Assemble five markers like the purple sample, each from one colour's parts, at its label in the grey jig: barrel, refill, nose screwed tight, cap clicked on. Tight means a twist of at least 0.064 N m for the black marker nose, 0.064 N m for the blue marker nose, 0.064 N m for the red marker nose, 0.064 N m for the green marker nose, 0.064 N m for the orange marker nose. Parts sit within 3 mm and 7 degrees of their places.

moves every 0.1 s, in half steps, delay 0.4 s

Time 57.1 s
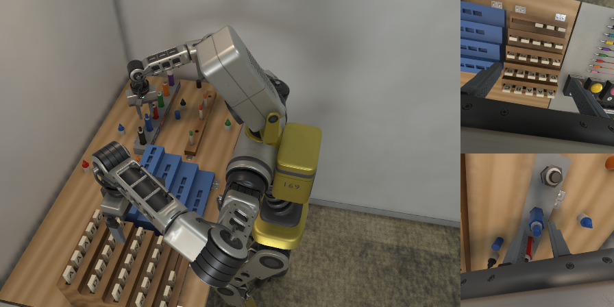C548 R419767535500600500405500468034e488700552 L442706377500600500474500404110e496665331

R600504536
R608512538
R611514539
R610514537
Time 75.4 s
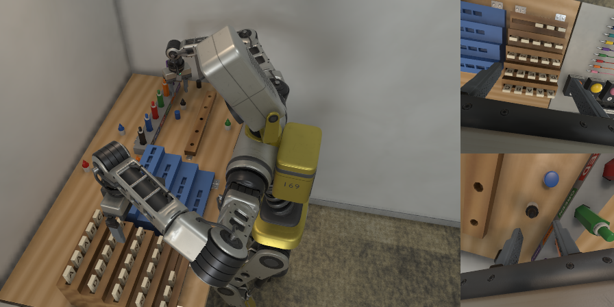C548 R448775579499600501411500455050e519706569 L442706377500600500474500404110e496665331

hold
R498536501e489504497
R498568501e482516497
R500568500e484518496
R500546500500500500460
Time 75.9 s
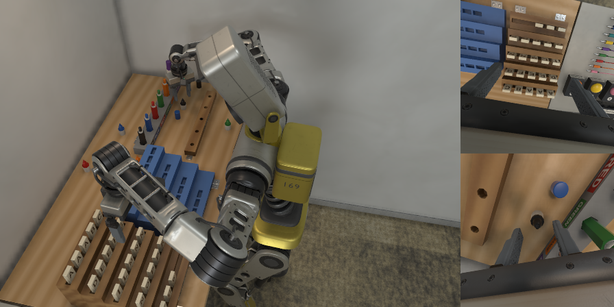C548 R450778577500600500412500452050e520707570 L442706377500600500474500404110e496665331

R500522500500500500460
R500508500500500500460
hold
R499496498500498500500
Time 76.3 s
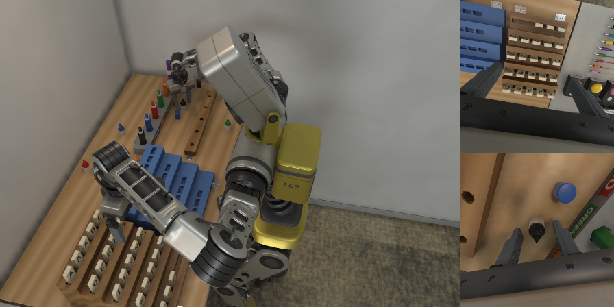C548 R450789578500600500412500452050e517709569 L442706377500600500474500404110e496665331

R493472483500490500500
R481442467500480500500
R467426443500472500500
R457428423500468500500
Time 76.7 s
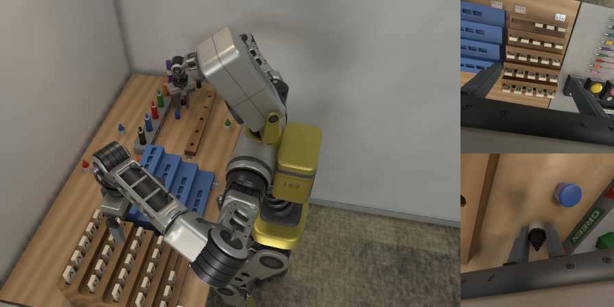C548 R450791578500600500412500452025e516710569 L442706377500600500474500404110e496665331

R450436411500466500500
R448442408500466500500
R447444406500466500500e442470472
R447444406499466498500e438468465
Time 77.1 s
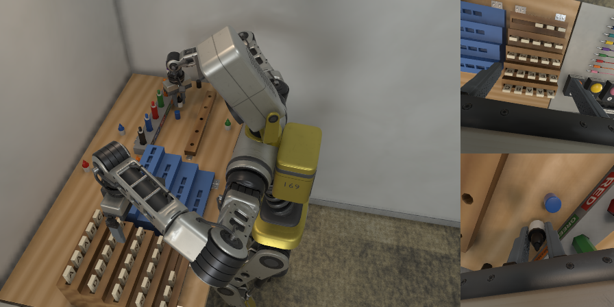C548 R446781570500600500419500441025e515707569 L442706377500600500474500404110e496665331

R447446406499466498500e437474460
R449454405500466500500e437480456
R447472401498466501500e436486450
R446490404498470501500
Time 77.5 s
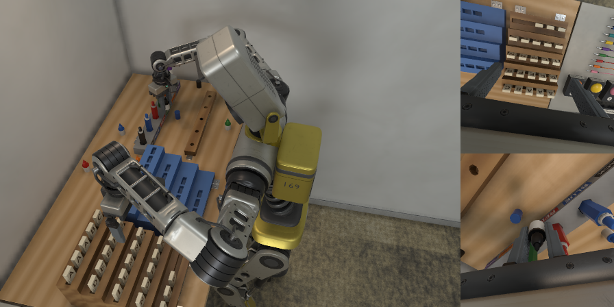C548 R436770553500600500434500424025e505701564 L442706377500600500474500404110e496665331

R452500419500476500500
R464504438500484500500
R481504464498492501500
hold
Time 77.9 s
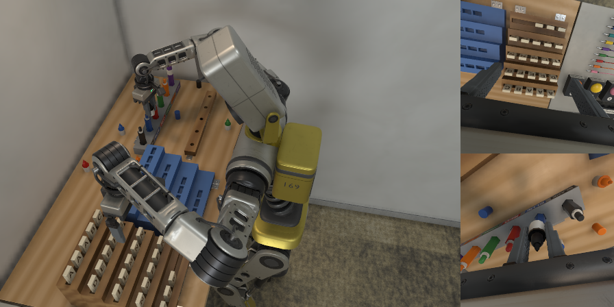C548 R423758530500600500459500409025e491697554 L442706377500600500474500404110e496665331

R500500500501500502500
hold
hold
R498512501
